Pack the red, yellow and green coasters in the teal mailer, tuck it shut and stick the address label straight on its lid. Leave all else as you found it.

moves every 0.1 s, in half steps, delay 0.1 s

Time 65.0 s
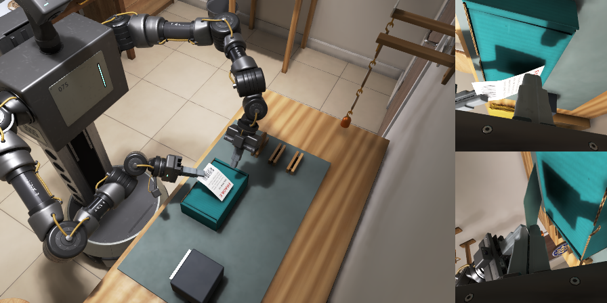C553 R489735410597526500474595516000e398723346 L513735417473585455586500448000e505666506

R497536495 L477526443517498492500
R496534499 L476528440517498490500
R498530500 L477528443515500489500
R500520502 L483532454513500491500
L489536468510500494500
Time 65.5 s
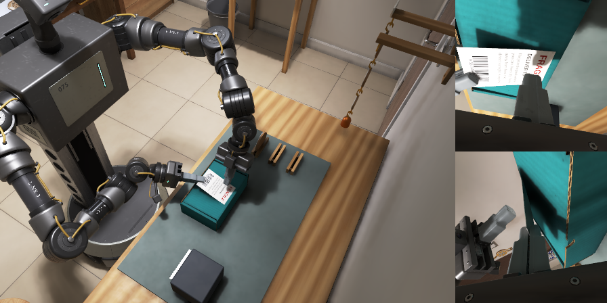C553 R489744410597526500474595516000e395729348 L507742403480593468586500448000e497666481

L496536484
R500500500500498502500 L499532496
L502524500
L500516500
hold
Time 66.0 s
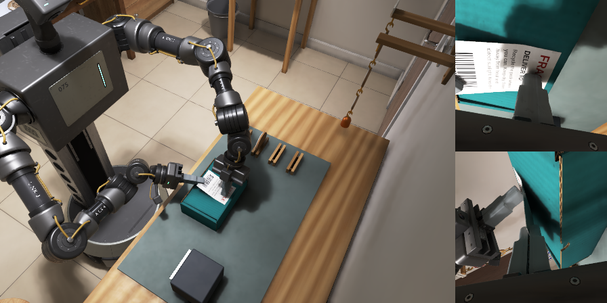C553 R489745410596527501474595515000e395728347 L506749400482594471586501449000e495670477

hold
R500498502500500500512
hold
hold
hold
